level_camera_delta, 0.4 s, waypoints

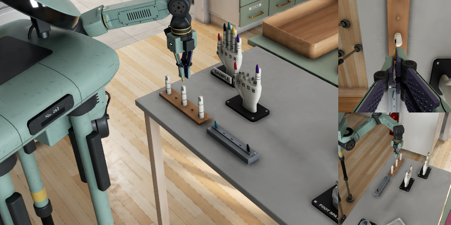R -16 881 1434, -1 100 -2, 82 2 57, 2. Base. Camera 1034, -4 59 81, 100 7 0

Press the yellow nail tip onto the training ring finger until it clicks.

R497517507501500500498 B500500500
